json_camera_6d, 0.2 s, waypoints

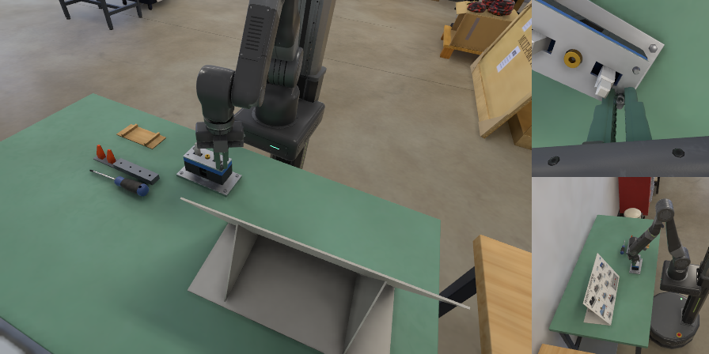R -118 -36 753, -7 69 72, 99 -5 16, 8. Base. Camera 612, 7 -70 -71
{"arm": {"position": [-0.118, -0.036, 0.753], "rotation": [-0.146, -0.718, 0.681, 0.986, -0.054, 0.155], "gripper": 0.008}, "base": [0.000, 0.000, 0.000]}

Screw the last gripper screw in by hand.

{"arm": {"position": [-0.119, -0.036, 0.752], "rotation": [0.221, -0.689, 0.690, 0.972, 0.209, -0.103], "gripper": 0.023}, "base": [0.000, 0.000, 0.000]}
